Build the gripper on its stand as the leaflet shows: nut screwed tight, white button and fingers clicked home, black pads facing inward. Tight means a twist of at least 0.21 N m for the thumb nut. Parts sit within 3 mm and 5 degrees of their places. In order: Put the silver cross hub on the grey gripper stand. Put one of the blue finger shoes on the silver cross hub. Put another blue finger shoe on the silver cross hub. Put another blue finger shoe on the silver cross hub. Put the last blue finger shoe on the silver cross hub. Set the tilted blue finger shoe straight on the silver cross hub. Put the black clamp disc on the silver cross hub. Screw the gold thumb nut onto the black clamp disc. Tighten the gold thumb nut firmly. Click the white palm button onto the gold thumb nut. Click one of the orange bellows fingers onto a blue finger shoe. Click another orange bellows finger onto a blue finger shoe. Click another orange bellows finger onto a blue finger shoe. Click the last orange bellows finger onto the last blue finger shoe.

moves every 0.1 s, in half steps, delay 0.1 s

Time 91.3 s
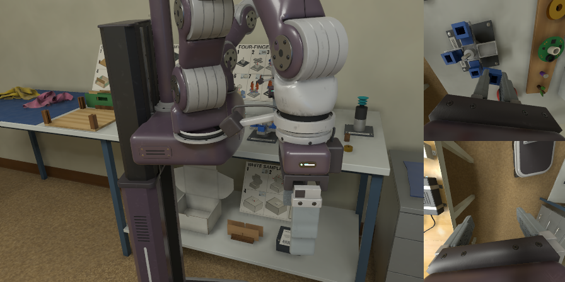C523 R525573342500600501512499599094e504471390 L560619591501600500553500585025e542498569

L459522514499464502500
L482520504
L496512501502496501500
hold
hold
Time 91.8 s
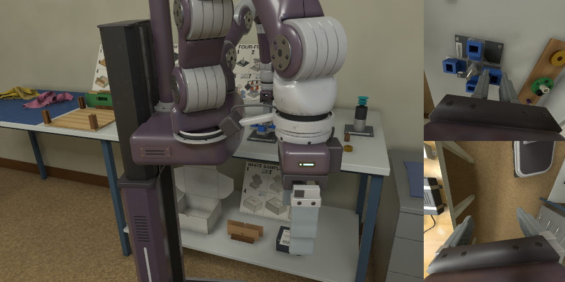C523 R525573342500600501512499599094e504471390 L555623593500600500538500592025e540501572

L498498499
hold
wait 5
L498500499
L496502499500502500500
L496506499
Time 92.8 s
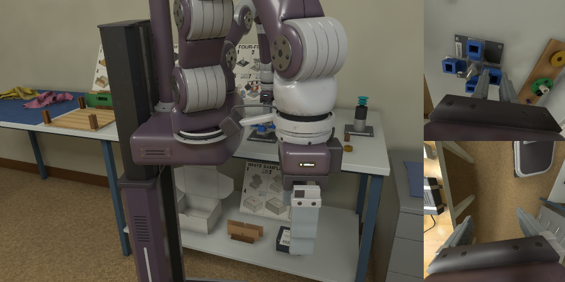C523 R525573342500600501512499599094e504471390 L554623592500600500539500592025e540501572

L496508499500502500500
L497510501
L498510499
L498510499
L500510500
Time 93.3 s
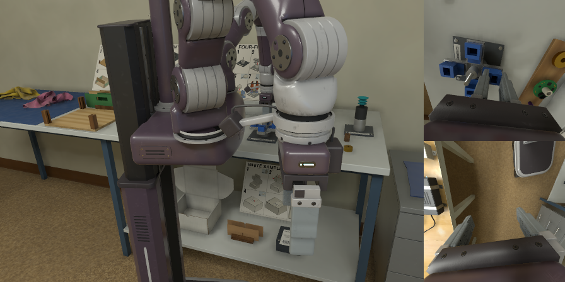C523 R525573342500600501512499599094e504471390 L554626592500600500540500592025e541503574

L498508499
L498504499
L498498499
hold
hold
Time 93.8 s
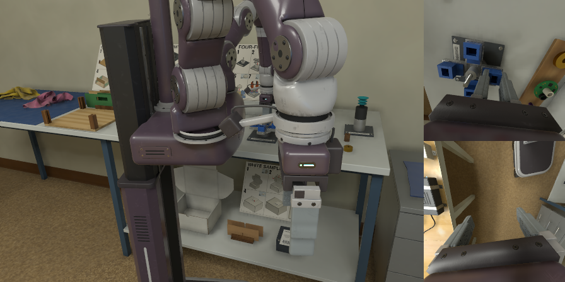C523 R525573342500600501512499599094e504471390 L554627592500600500540500592025e541504574

hold
hold
hold
L500500500500500500511
hold
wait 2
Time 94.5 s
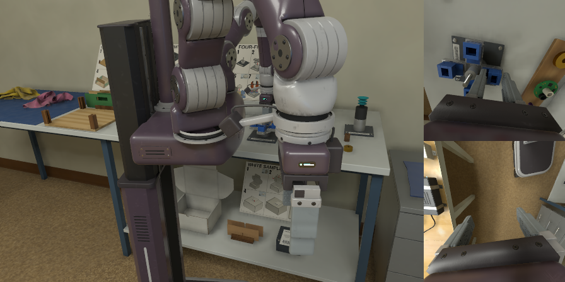C523 R525573342500600501512499599094e504471390 L554627592500600500539500592036e541504574

L498488499
L498470499
L497446501
L494420504
L477416518500494500504
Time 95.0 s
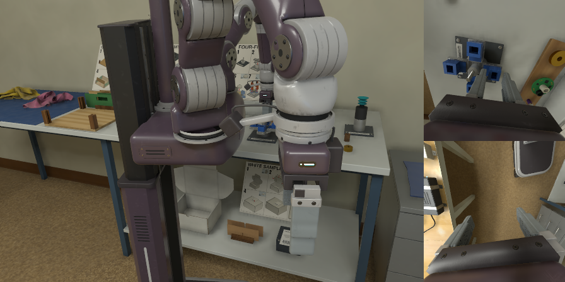C523 R525573342500600501512499599094e504471390 L554619593500600500540500592036e537495570

L454432535498484499500
L430458557497476501507
L414482572499470502500
L406496580499468502504
L400498583500466500500
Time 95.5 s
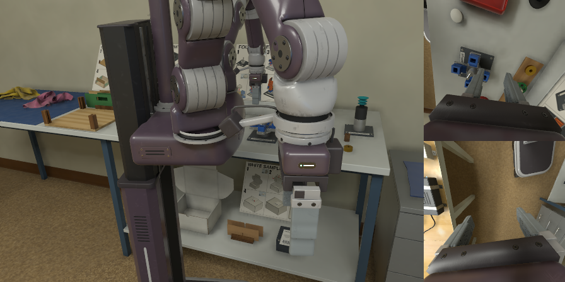C523 R524573342500600501512499599094e504471390 L539606606500600500522500598049e523490574

L399498582502466501505
L399498582501466503500
L401500581501466503504
L404502579501466503500
L416516569501470503500
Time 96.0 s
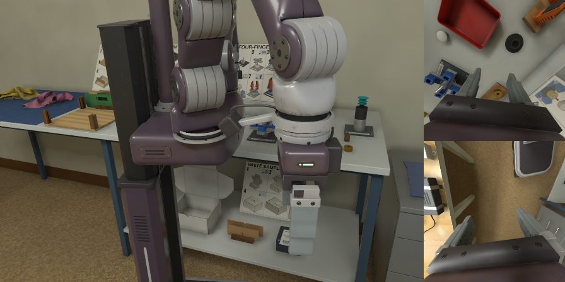C523 R524573342500600501512499599094e504471390 L511606630501600499488501599058e506498583

L436538552502478501500
L460560531502486501500
L483576513
L495572503501498503503
L501548498
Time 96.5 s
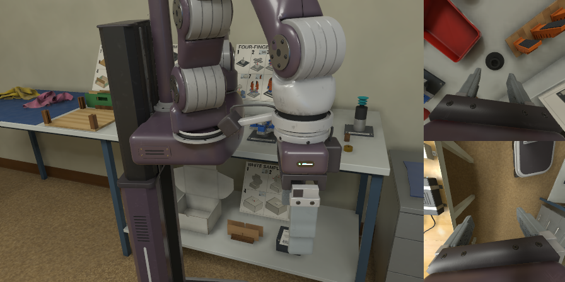C523 R524573342500600501512499599094e504471390 L502621638500600499477501597061e501512591

L501526498
L499512497
hold
L501500498
hold
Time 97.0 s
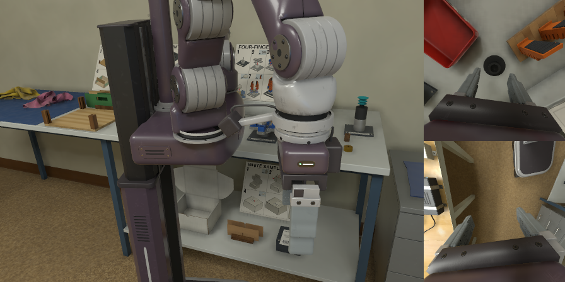C523 R524573342500600501512499599094e504471390 L502625637500600500477500597061e501515592

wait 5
L501498498
hold
hold
L501516498501502498493
L501534498501504498489
L501552498
L499554502502502501500
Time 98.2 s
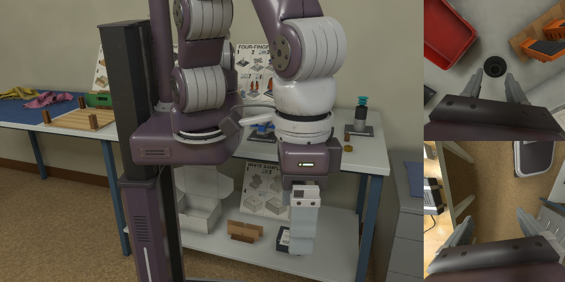C523 R524573342500600501512499599094e504471390 L502630637501600500479500598050e501520594

L500544500
L500524500
L501508498
hold
hold
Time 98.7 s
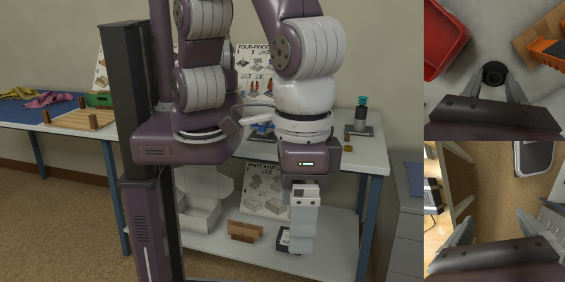C523 R524573342500600501512499599094e504471390 L502638637500600500479500598050e501526595

L501498498500500500460
L500498500500500500460
L500498500500500500460
L501498498500500500490
L501498498500500500490
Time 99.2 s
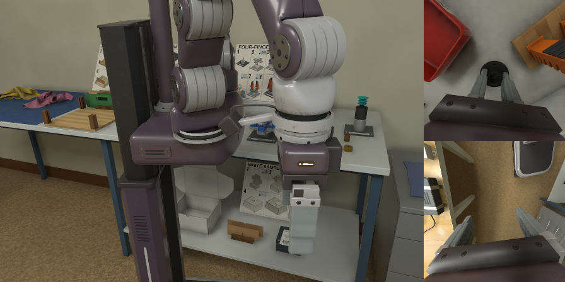C523 R524573342500600501512499599094e504471390 L502638637500600500479500598032e501526595

L501498498500500500490
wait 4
L500490500
L500476500
L501446498
L502416494
L508394490
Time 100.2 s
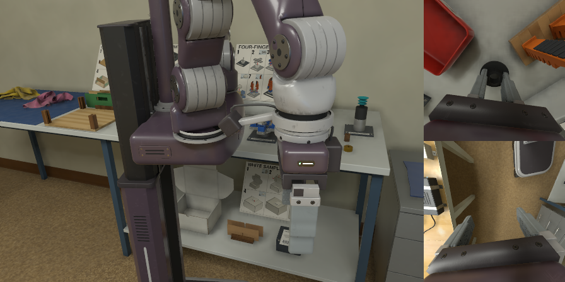C523 R524573342500600501512499599094e504471390 L502625637500600501479499598032e501517593

L515390480498498499500
L535408459498496499500
L555436436498494499500
L571468421497494501500
L581486411498492499500
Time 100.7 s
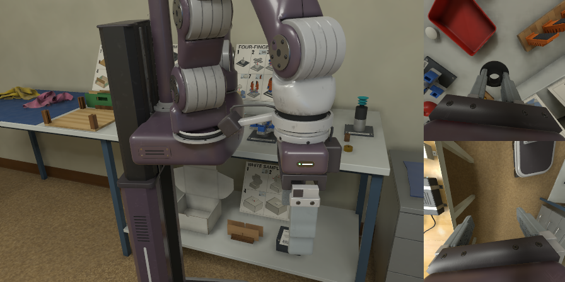C523 R524573342500600501512499599094e504471390 L515608622500600501475499597032e508496582

L585496404498492499500
L584498400498492499500
L584500402498492499500
L586500402499490497500
L583500403499490497500
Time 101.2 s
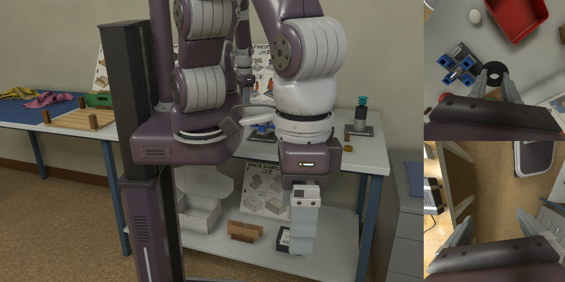C523 R524573342500600501512499599094e504471390 L537608597500600501466499594032e523488570

L580504407499492497500
Re500502500 L567516421496494499500e559500476
L549528443496496499500
L528542467
L511548487501498498500
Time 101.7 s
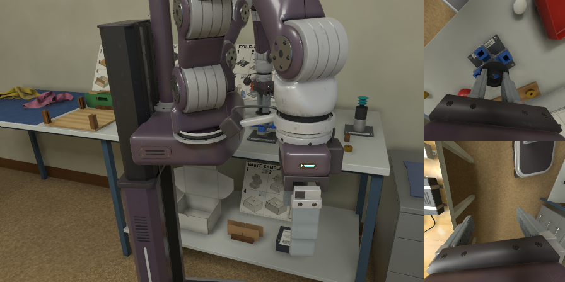C523 R525573342500600501512499599094e504471390 L550615581500600500462500593032e537490565

L503538499
L500522500
L498510499
hold
hold
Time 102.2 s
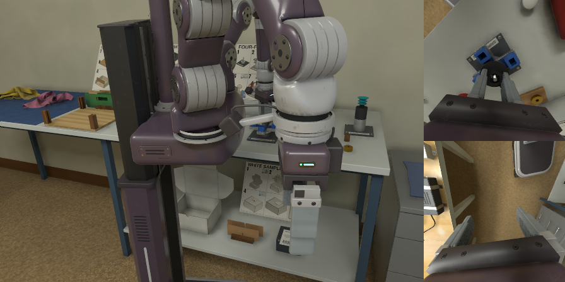C523 R525573342500600501512499599094e504471390 L550620581500600501462500592032e539495568

L500498500
hold
hold
hold
L499498502
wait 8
L498500499
hold
L498504499
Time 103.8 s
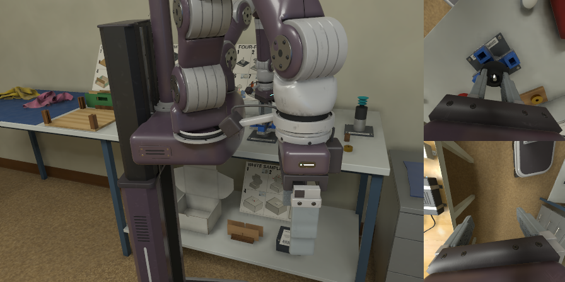C523 R525573342500600501512499599094e504471390 L550620582500600501462500592032e539495568

L497508501
L497510501
L498510499
L498510499
L498508499
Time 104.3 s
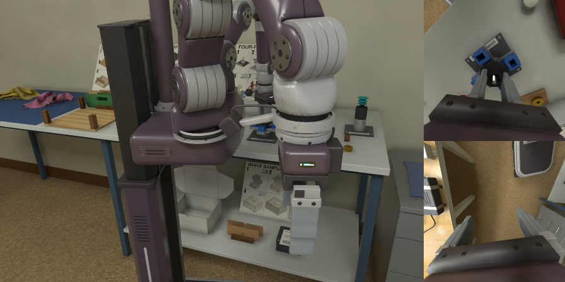C523 R525573342500600501512499599094e504471390 L550623582500600500462500592032e540497569

L498508499
L498510499
L500510500
L500510500
L500508500
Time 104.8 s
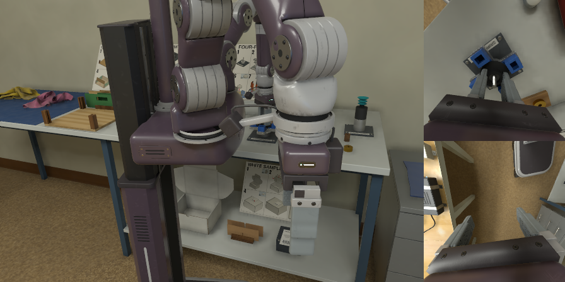C523 R525573342500600501512499599094e504471390 L550626582500600500462500592032e541500570

L498506499
L498498499
hold
hold
hold
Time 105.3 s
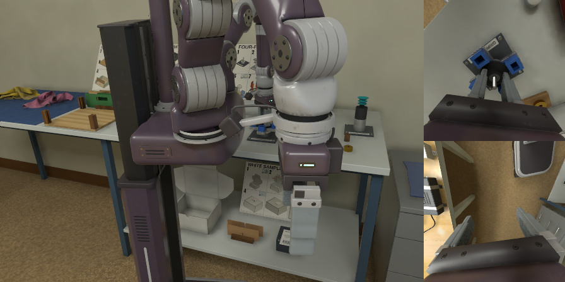C523 R525573342500600501512499599094e504471390 L550626582500600500462500592032e541500570

hold
hold
L500500500498500499510
L500496500498500499508
L500482500
L505462497500500500509
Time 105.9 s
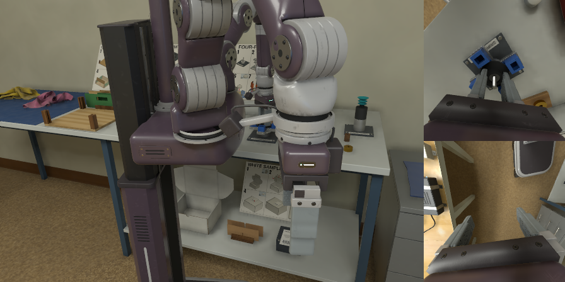C523 R525573342500600501512499599094e504471390 L550623582500600500462500592041e540499570

L524442485500496500500
L546432471500494500503
L572448457500490500500
L593476445498486499503
L603500440498486499500
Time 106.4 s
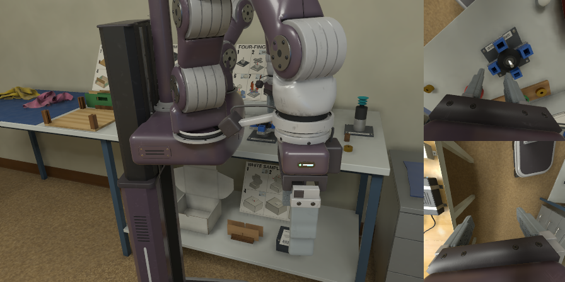C523 R524573342500600501512499599094e504471390 L564611573500600500455500589047e545489556

L607516439498486499503
L608522437498486499500
L606522436498484499503
L606522435499484497500
L606522435499486497500
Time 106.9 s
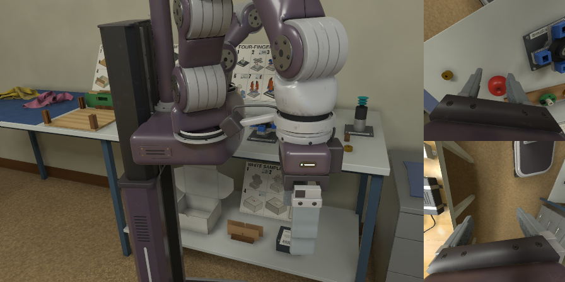C523 R525573342500600501512499599094e504471390 L592616556499600500443499582053e562498543

L606522435499486497500
L606522436499484497505
L601526439499486497500
L589526448499488497500
L561524463499492497500
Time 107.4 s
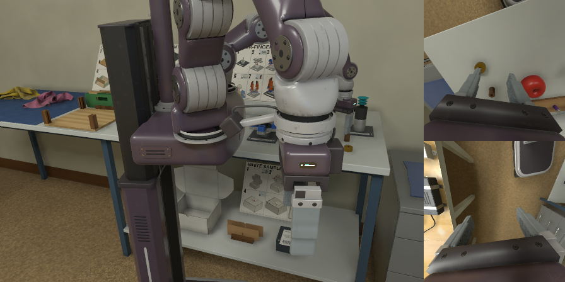C523 R525573342500600501512499599094e504471390 L621623539499600500433499574058e574514532

L532520479499494497500
L513512492
L505504497
hold
hold
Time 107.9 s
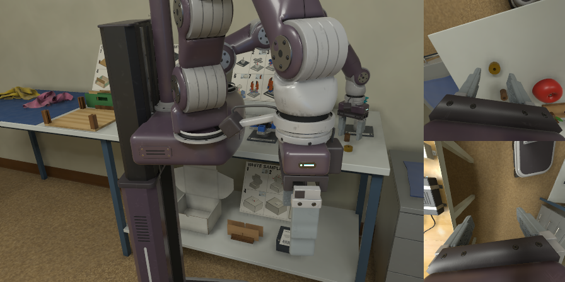C523 R525573342500600501512499599094e504471390 L624626537500600499431500573058e576519530

hold
hold
hold
L496498501
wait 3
L499510502500500500497
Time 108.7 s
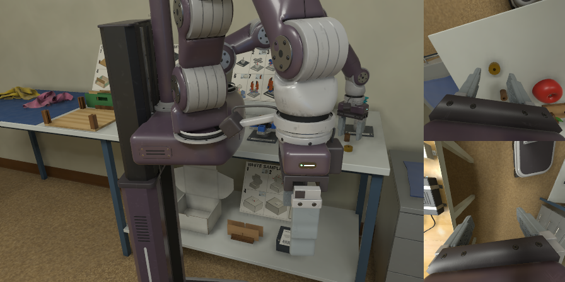C523 R525573342500600501512499599094e504471390 L624626537500600499431500573058e576518530

L499522504500500500491
L499538504
L501548504501500498500
L499548504
L499536502
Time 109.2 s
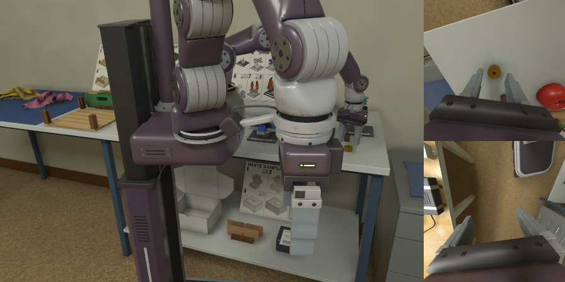C523 R525573342500600501512499599094e504471390 L624635538500600500431500573049e578527531

L499522502
L497512501
hold
L498500499
hold
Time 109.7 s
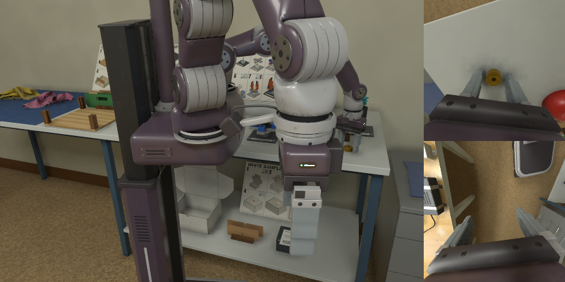C523 R525573342500600501512499599094e504471390 L624639538500600500431500573049e579530531

L498498499500500500460
L497498501500500500460
L497498501500500500465
hold
hold
hold
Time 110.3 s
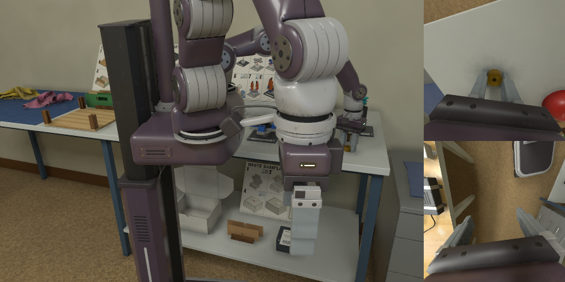C523 R525573342500600501512499599094e504471390 L624639538500600500431500573032e579530531

L497490501
L498478499500498500500
L495460496500482500500
L490444492500464500500
L483444488500440500500
L479450482500420500500
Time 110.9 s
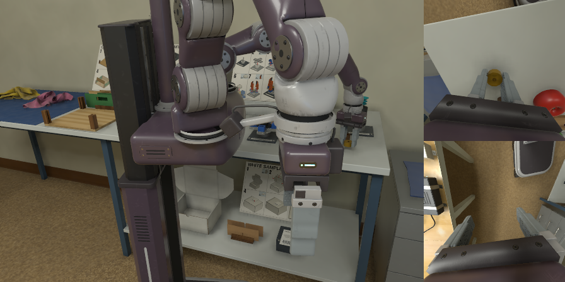C523 R525573342500600501512499599094e504471390 L623631537501600500419501559032e576519529

L477456480499412502500
L477458480499410502500
L477460482500410500500
L479460482500410500500
L477460482498410499500
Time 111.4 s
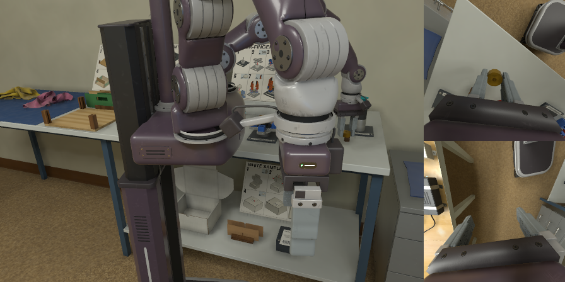C523 R525573342500600501512499599094e504471390 L617620531500600501402500481032e572508526

L475460479498410499500
L477462480500414500500
L479464482500416500500
L483472488500436500500
L490480492499458502500
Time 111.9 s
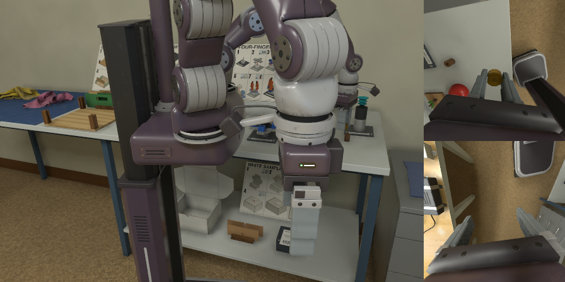C523 R525573341500600501512499599094e504471390 L611610526501600500445501416032e567498523

L494490498499480502500
hold
hold
B499500501
B493504506
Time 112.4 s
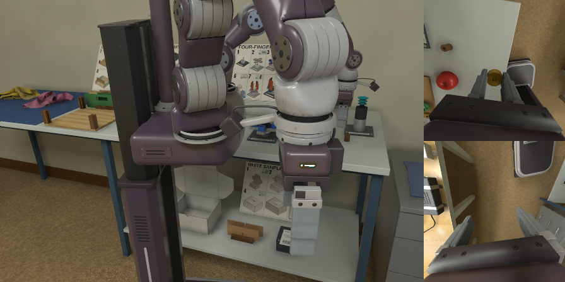C523 R525573342500600501512499599094e504471390 L610608525500600500456500410032e566497522

B483510515
B470517526
B459523535
B451528542
B448529545
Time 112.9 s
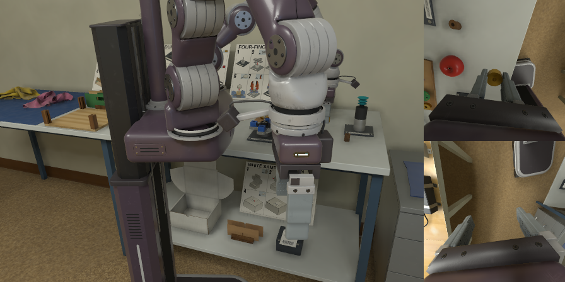C523 R521573358500600501502499600094e495471405 L588608550500600500466500406032e544497543

B448529545
B450527543
B457524538
B466519530
B478513519
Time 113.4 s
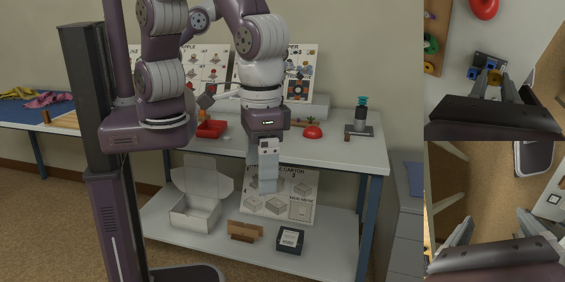C523 R514573381500600501487499599094e483471423 L552608580500600500480500402032e511498566

B490506508
hold
hold
hold
hold
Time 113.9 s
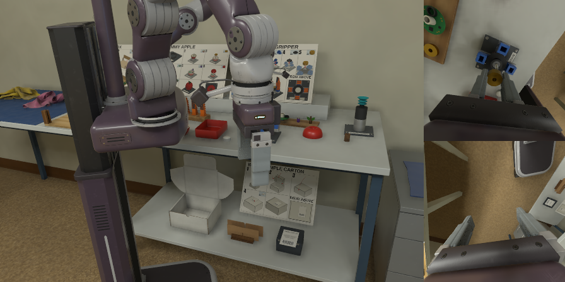C523 R515574383500600501486499599094e481471424 L549609582499600500481500402032e507498568

hold
hold
hold
hold
L498486499
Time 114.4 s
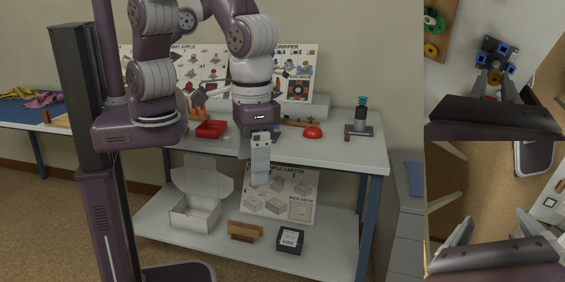C523 R514573383500600501486499599094e481471424 L549608583500600500481500402032e507498568

L496478501
L497494497
L499516496
L499530496
L499534497
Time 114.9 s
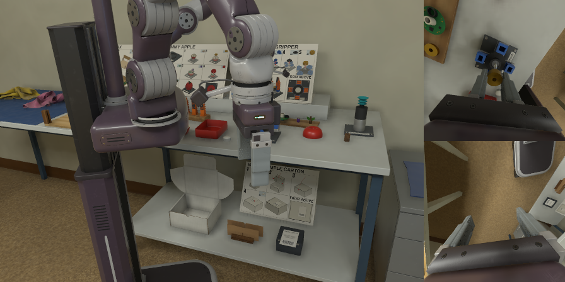C523 R514573383500600501486499599094e481471424 L549609582500600500481500402032e508498568

L499522497
hold
hold
hold
hold
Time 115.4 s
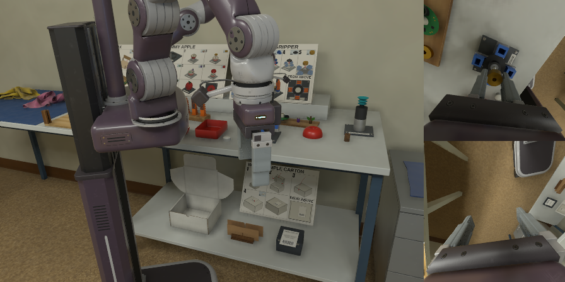C523 R514573383500600501486499599094e481471424 L549613581500600500481500402032e509500568

L497498501
hold
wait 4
L499502502
L500504500
L500506500
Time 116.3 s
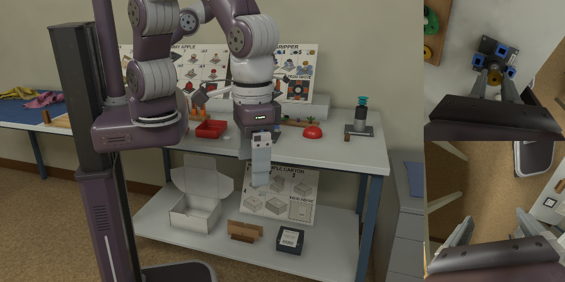C523 R514573383500600501486499599094e481471424 L549614581500600500481500402032e509501568

L500508500499500497500
L499510502
L497508501
L497508501
L498510499
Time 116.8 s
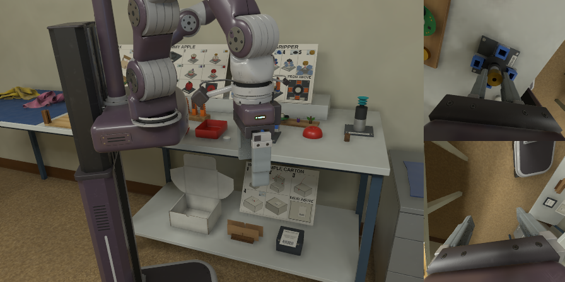C523 R514573383500600501486499599094e481471424 L549616582501600500481500402032e510503569

L498510499
L497508501
L497508501
L497508501
L498508499
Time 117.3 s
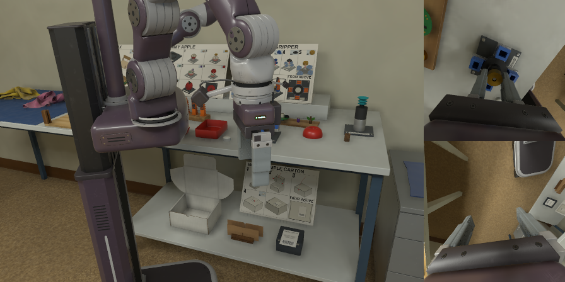C523 R514573383500600501486499599094e481471424 L549619582501600500481500402032e511505569

L498508499
L497508501
L497506501
hold
hold
L498502499500544500500
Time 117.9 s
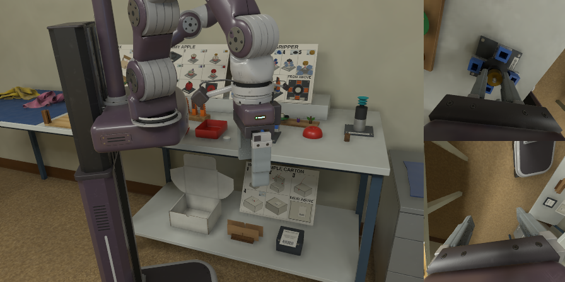C523 R514573383500600501486499599094e481471424 L549621582501600500481500402032e512506569

L496502499500586500500
L496502499500604500500
L496502499502606501500
L496502499502608501500
L496502499500608500500
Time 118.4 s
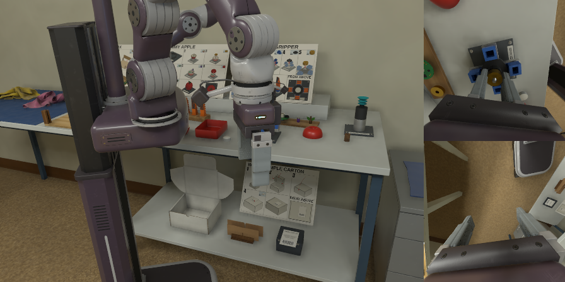C523 R514573383500600501486499599094e481471424 L549621582500600500417500445032e512506569

L496502499500606500500
L494502498500608500500
L494502498500608500500
L494502498500606500500
L494502498499606502500
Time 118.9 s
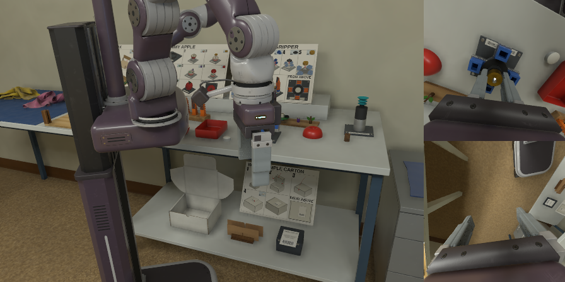C523 R514573383500600501486499599094e481471424 L550621582501600500412501548032e512506569

L494502498499608502500
L494502500499608502500
L494502500500606500500
L494502500502608501500
L494502500501608503500
